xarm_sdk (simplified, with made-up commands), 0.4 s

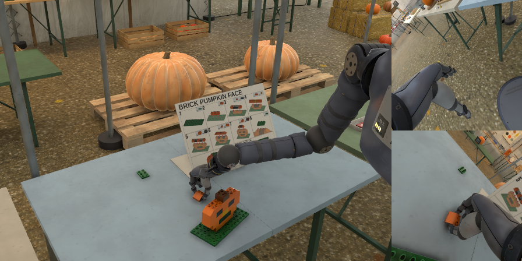R 488 -394 818, 0 0 -100, 66 -75 0, 14, tips 15 25 124, 15 65 125, 6 44 72, -10 40 63, -21 39 57. L 186 249 865, -6 -2 -100, -100 -6 6, 96, tips 15 12 123, 21 -106 124, 4 -106 125, -13 -107 122, -28 -104 102. Base. Camera 638 711 1676, -10 -87 -48, -99 11 2
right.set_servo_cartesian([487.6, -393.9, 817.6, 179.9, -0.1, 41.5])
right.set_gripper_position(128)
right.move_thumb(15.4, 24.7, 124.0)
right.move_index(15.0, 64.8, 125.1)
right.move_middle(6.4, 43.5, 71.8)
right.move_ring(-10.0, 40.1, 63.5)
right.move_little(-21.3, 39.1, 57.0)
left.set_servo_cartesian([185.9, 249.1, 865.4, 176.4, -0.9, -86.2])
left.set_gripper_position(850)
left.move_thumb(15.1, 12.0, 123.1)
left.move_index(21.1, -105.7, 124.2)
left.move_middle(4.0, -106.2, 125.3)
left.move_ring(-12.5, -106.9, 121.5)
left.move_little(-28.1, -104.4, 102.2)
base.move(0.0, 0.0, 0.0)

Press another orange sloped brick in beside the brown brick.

right.set_servo_cartesian([480.3, -363.4, 880.4, 179.8, -0.1, 41.9])
right.set_gripper_position(0)
right.move_thumb(19.4, 60.4, 110.3)
right.move_index(21.6, 31.6, 109.4)
right.move_middle(6.5, 43.6, 66.9)
right.move_ring(-9.9, 40.0, 58.8)
right.move_little(-20.9, 39.4, 53.5)
left.set_servo_cartesian([185.7, 249.2, 865.4, 176.5, -0.9, -86.2])
